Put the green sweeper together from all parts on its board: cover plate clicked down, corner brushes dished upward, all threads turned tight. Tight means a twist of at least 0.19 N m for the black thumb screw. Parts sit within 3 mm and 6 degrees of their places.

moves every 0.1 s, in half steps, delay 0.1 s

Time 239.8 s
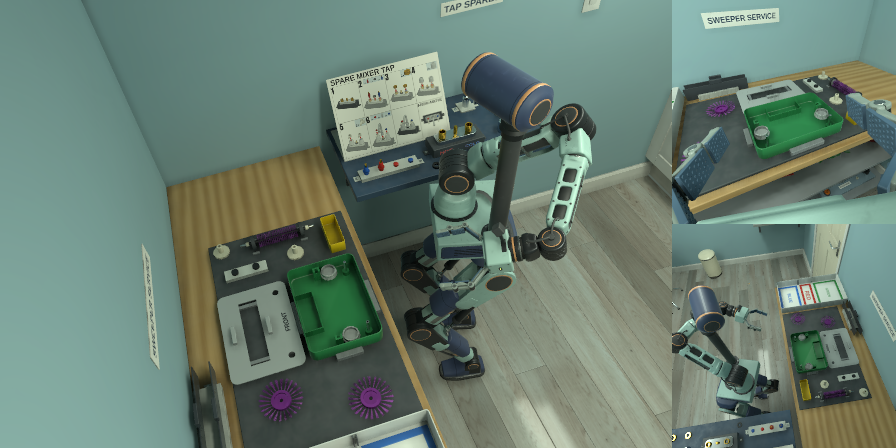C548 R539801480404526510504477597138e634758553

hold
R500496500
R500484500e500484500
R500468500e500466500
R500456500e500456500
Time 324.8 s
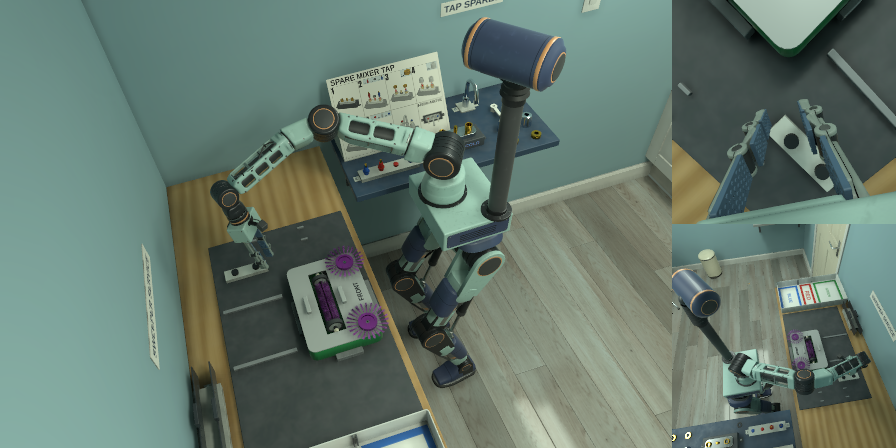C548 R410851530524597494479499402038e466763580

R464516504497426526500e507494520
R468516504495442520500e505502522
R474514503495458514500e503506520
R488508503496480508500
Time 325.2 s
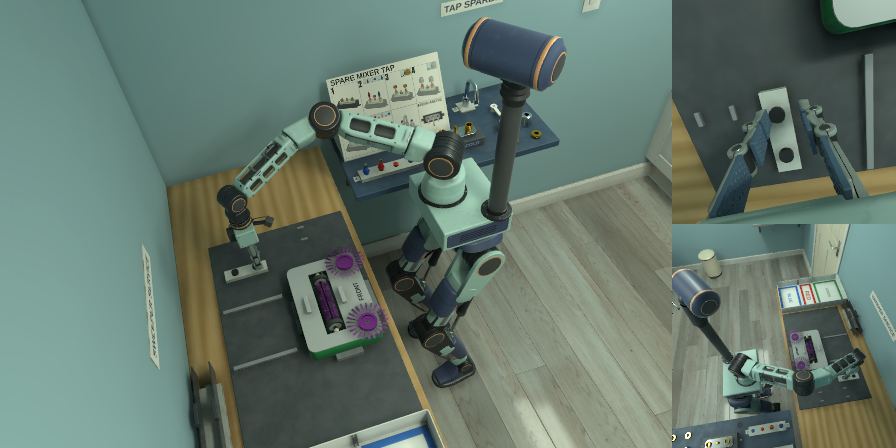C548 R402855531503600501540500409038e466762583

R496502500498494502500
R500500500
hold
hold
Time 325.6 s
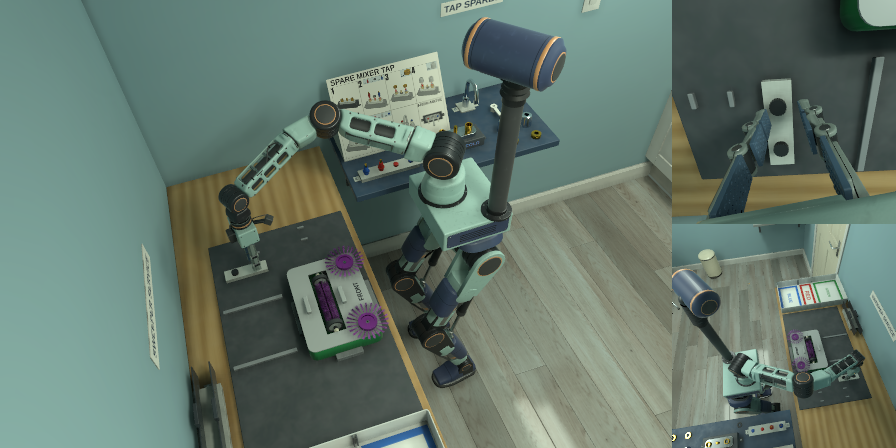C548 R400856531500600500549500413038e467763585

hold
hold
R502500500
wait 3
R496512508
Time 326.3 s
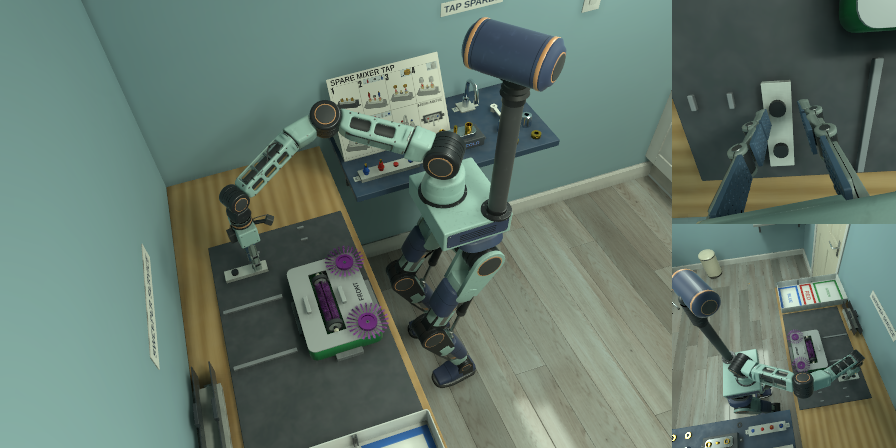C548 R400856531500600500549500413038e467763585

R493524514
R495528512
R498524504
R500514500
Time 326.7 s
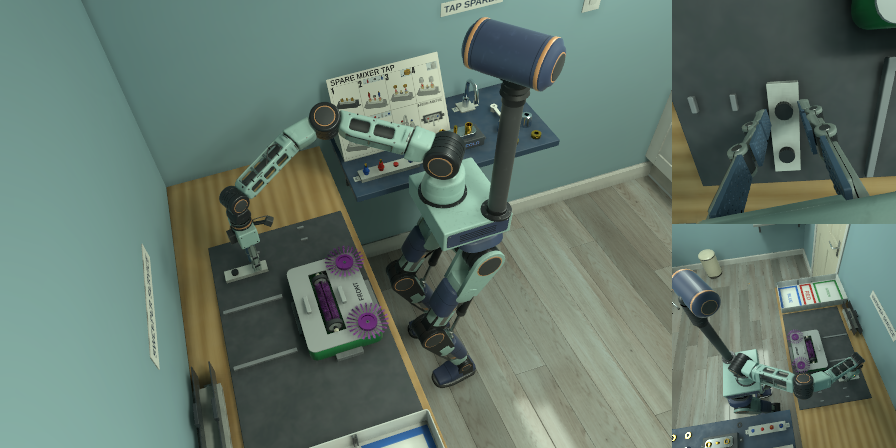C548 R399860534500600500549500413038e466765585

hold
hold
R500498500500500500479
hold
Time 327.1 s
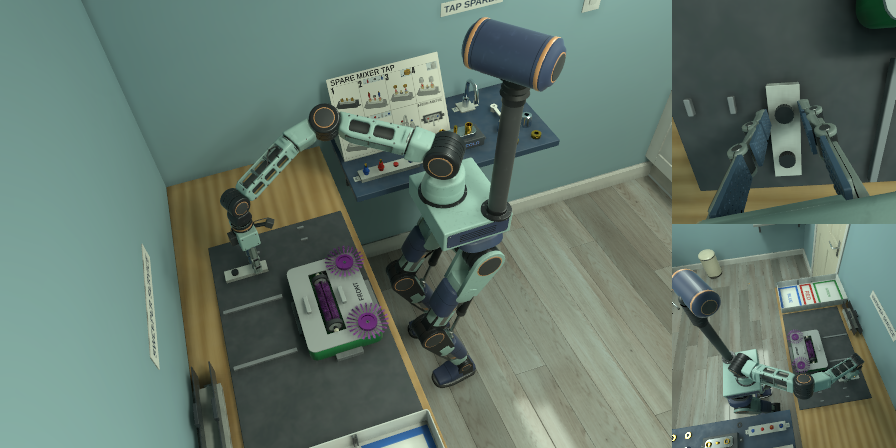C548 R399862534500600500549500413038e466766585

R500500500
hold
hold
hold
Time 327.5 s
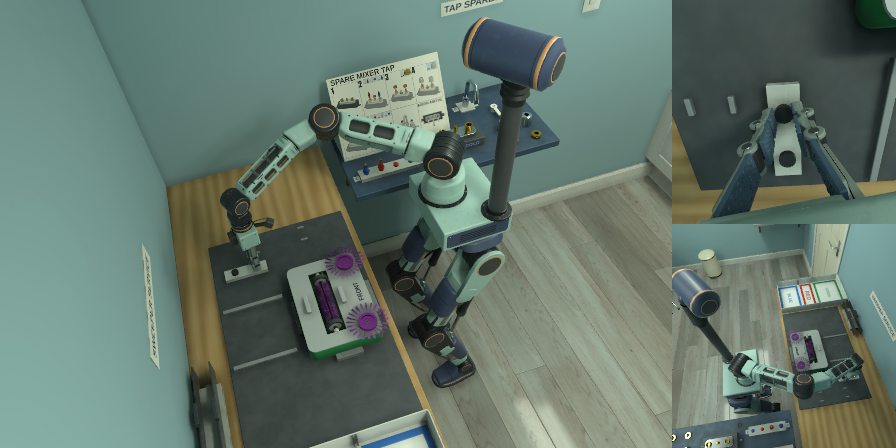C548 R399862534500600500549500413022e466766585

R500500500500500500495
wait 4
R500482500
R500458500
R504430500500498500500e510466505
R512416499500490500500e515458509
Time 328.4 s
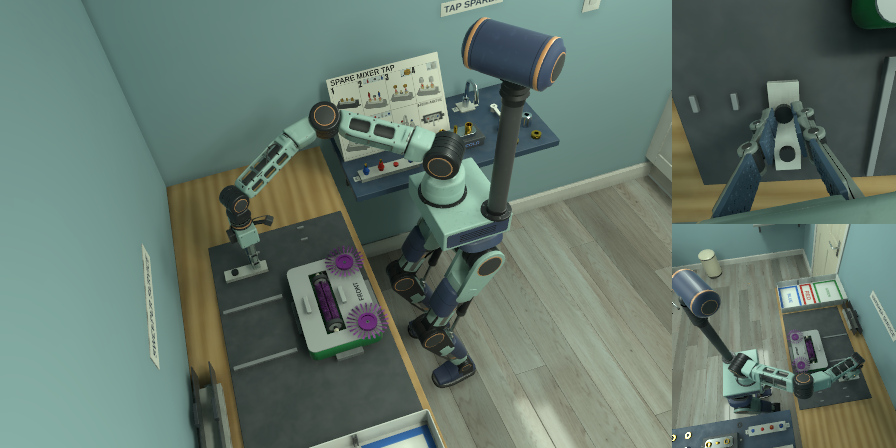C548 R399858534500600500549500413022e467763585

R536424496502466500500e523454521
R562444493502442500500e528458534
R574468490500426498500e526468539
R574484492500416498500e522480539
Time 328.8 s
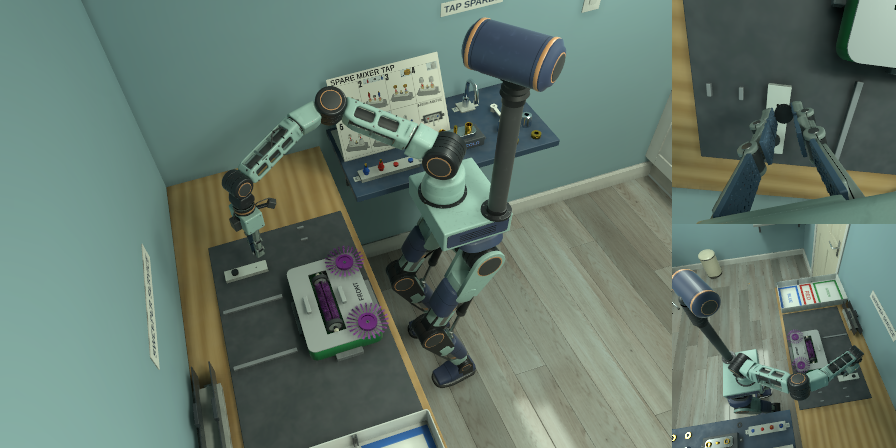C548 R407842533499600500569501427022e472753590

R570496492500414498500e518492537
R568498490500412498500e516498533
R564496490500414498500e514502529
R562498493502414500500e514504527
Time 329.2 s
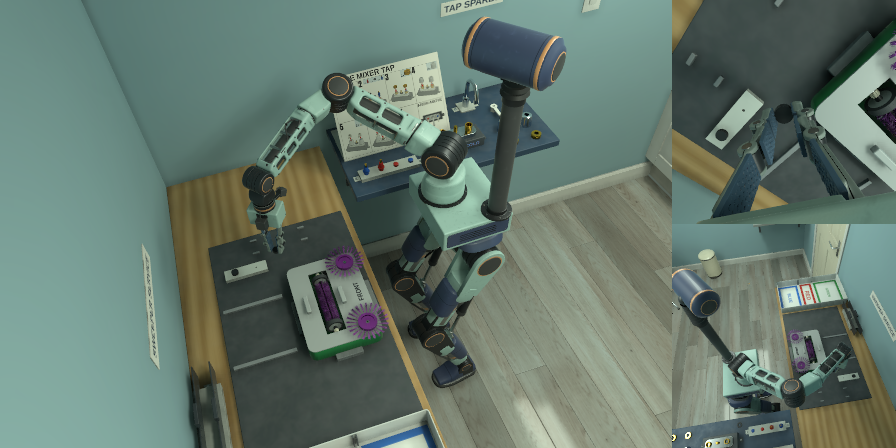C548 R422840531499600500599500483022e476750599

R560498493502414500500e511504525
R558498493500414500500e509506524
R558498493500412498500e509510524
R558498493500414498500e507512522
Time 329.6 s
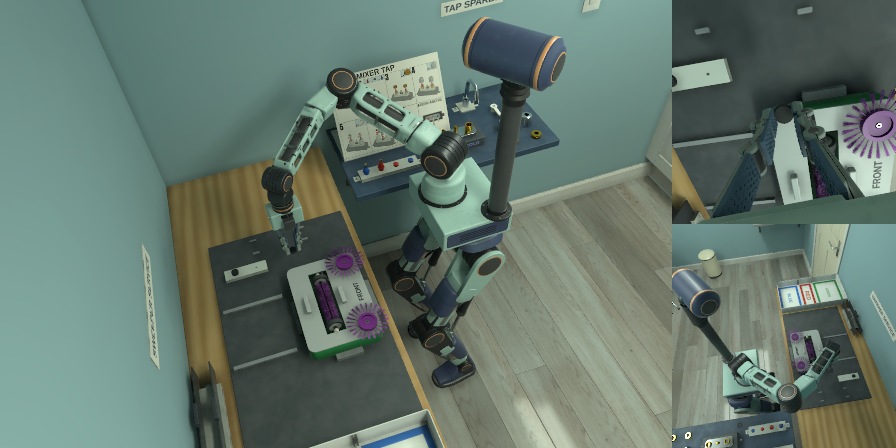C548 R435839530499600500588501547022e479750605

R560498493500414500500e507512520
R560500493500414500500e507512520
R562502493500414500500e505514516
R564504492500414500500e503516516
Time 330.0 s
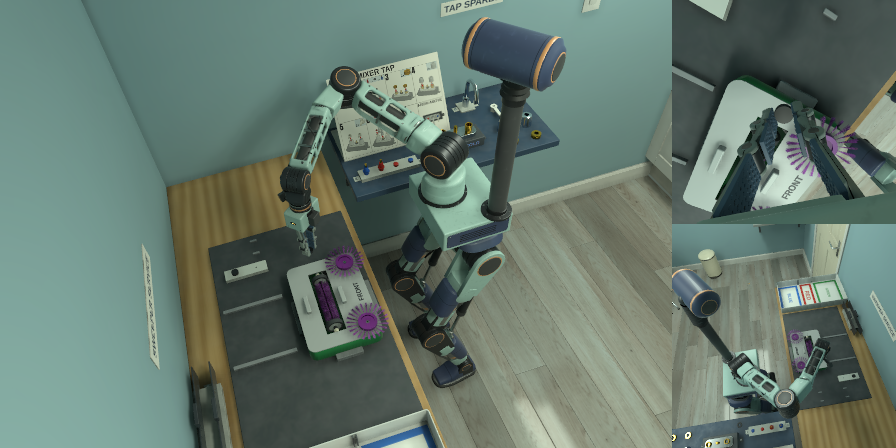C548 R449839528499600500541501591022e481753609

R570508492500414500500e501518512
R570514492500418500500e499522510
R564520492500432498500e496522504
R554522493500448498500e494518500
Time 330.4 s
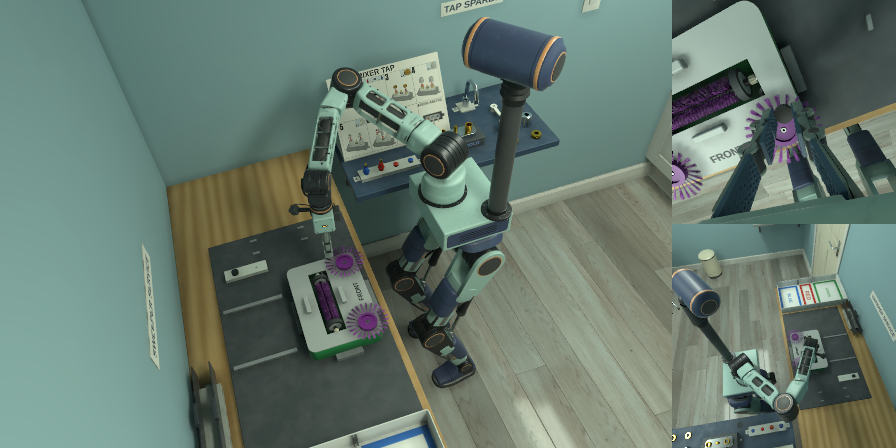C548 R463840527499600500477500597022e482756613

R540522494500462498500e492518498
R530518496500476500500
R514510499500488500500
hold
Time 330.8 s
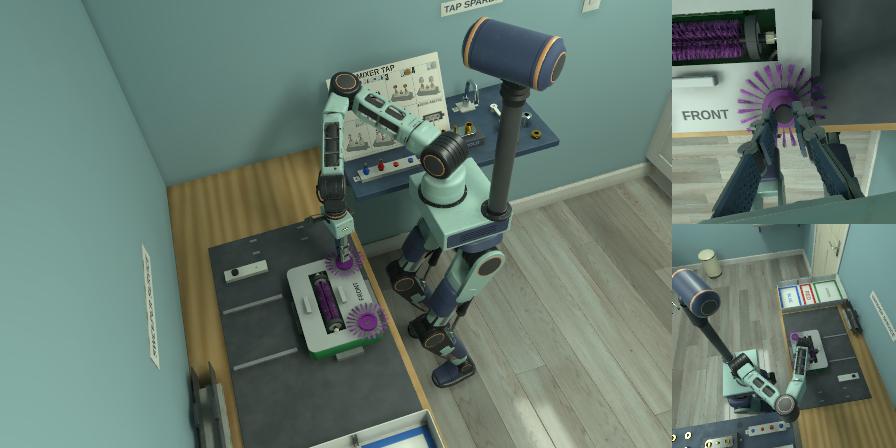C548 R473845526500600500449500586022e480760613

R500500500
hold
hold
R498502498
R496506498
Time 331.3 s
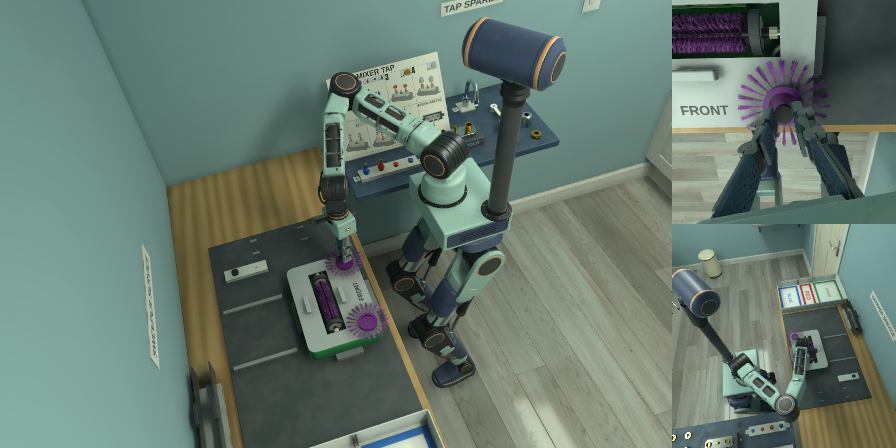C548 R473845526500600500447500585022e480760613

R498508500
R500508500
R500508500
R500510500
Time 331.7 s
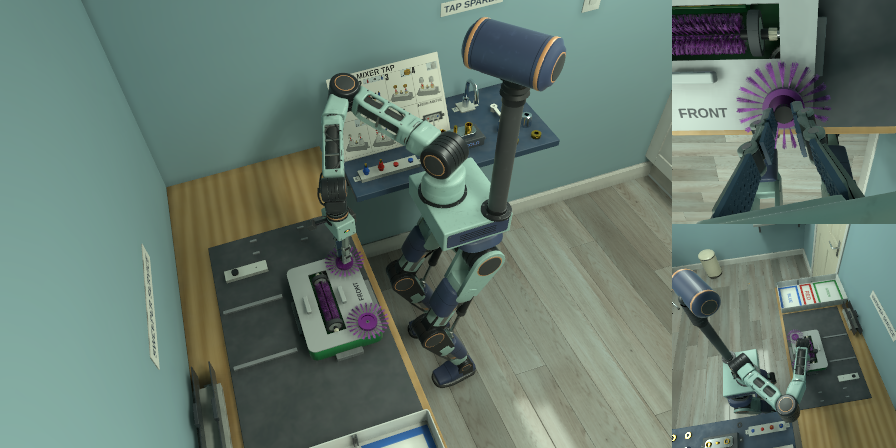C548 R473847526500600500448500585022e480760612

R500510500
R500510500
hold
R500500500
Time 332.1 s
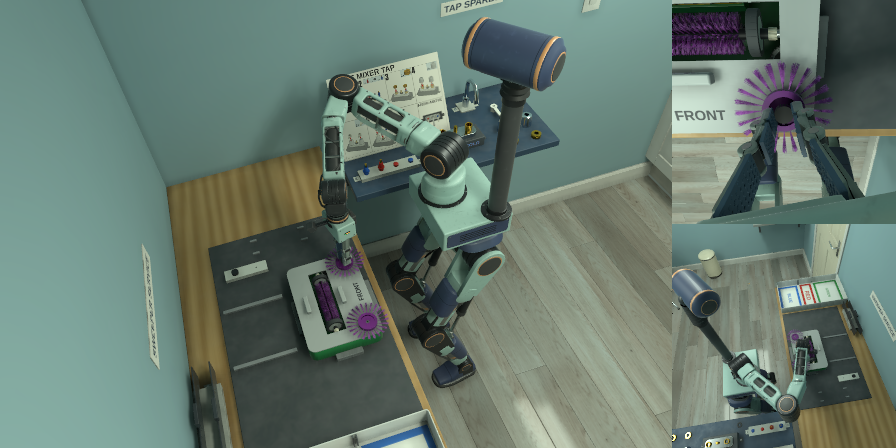C548 R473849525500600500448500585022e479761612

hold
hold
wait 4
R500500500498528500500
R500500500500566498500
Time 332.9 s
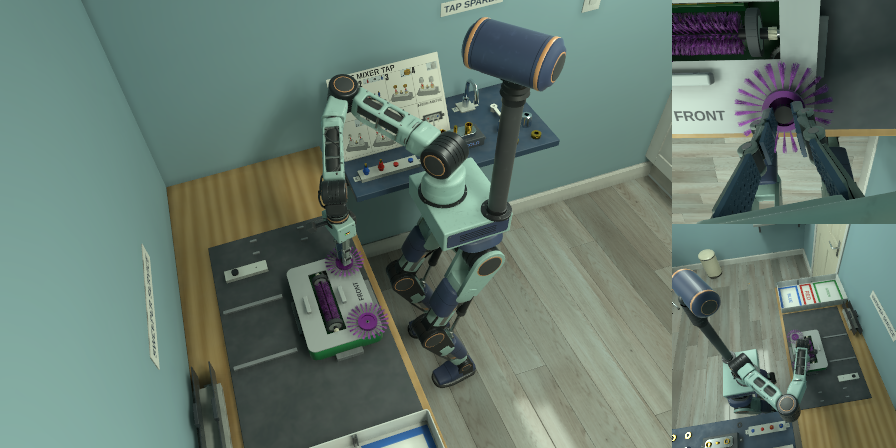C548 R473849525500600500448500585022e479761612

R500500500500586498500
R500500500500592498500
R500500500500594500500
R500500500500594498500
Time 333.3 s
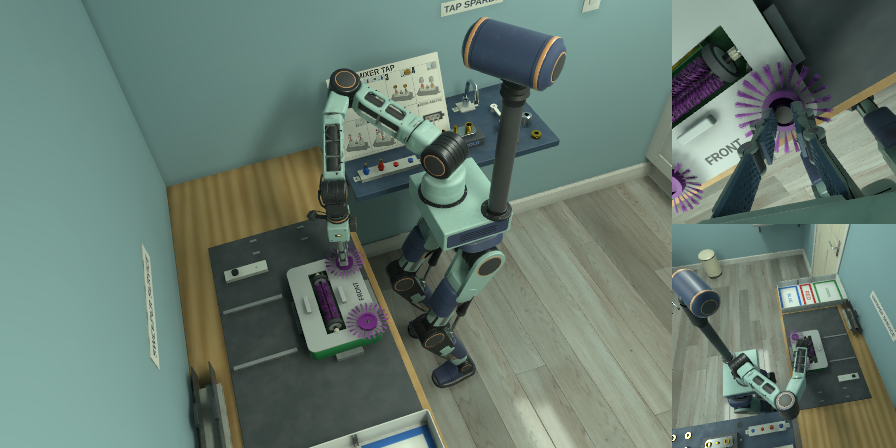C548 R473849525500600500511500599022e481755610

R500500500500592498500
R500500500500592500500
R500500500500594500500
R500500500500592498500
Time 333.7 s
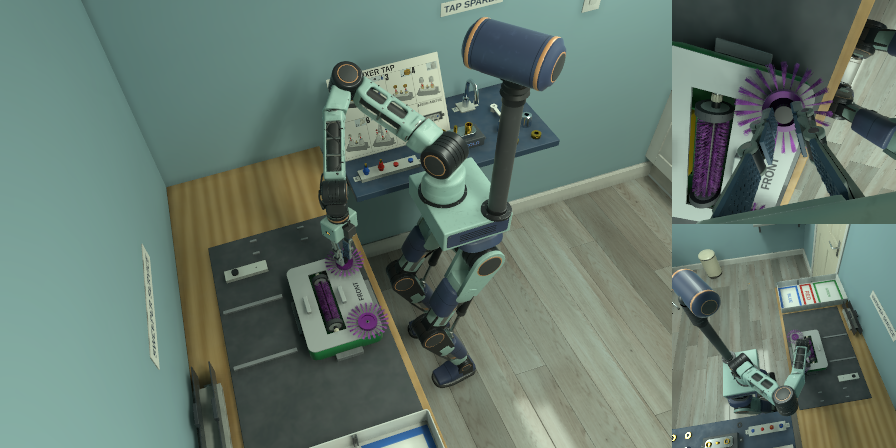C548 R473849525500600500573500569022e483747607

R500500500500592498500
R500500500500592498500
R500500500500594498500
R500500500500594498500
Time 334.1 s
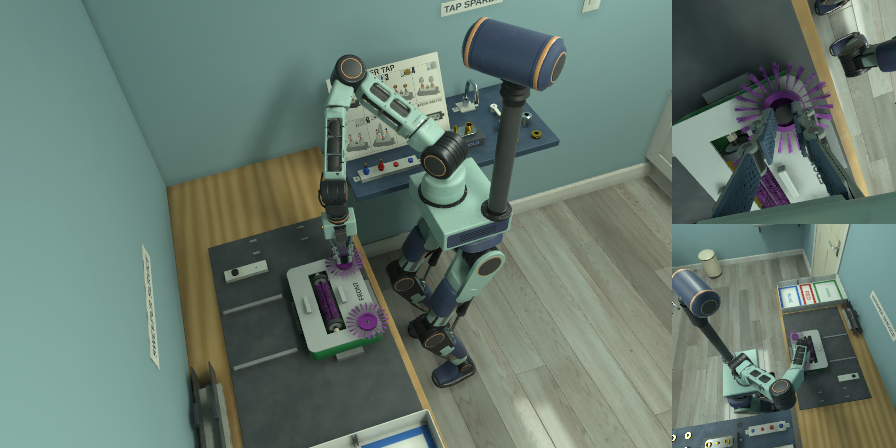C548 R473849525500600500600500507022e485739603

R500500500498594498500
R500500500498592498500
R500500500498594498500
R500500500498594498500
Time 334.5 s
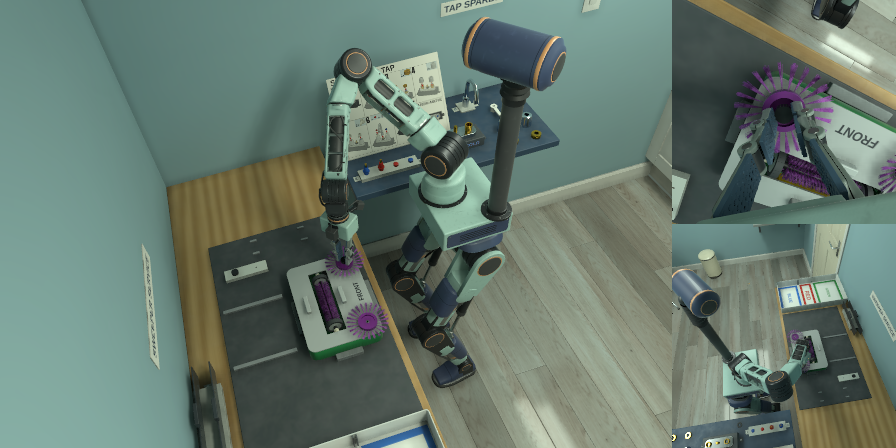C548 R473849525499600499581500441022e489730598

R500498500498592498500
R500498500498592498500
R500498500496592496500
R500498500496592496500
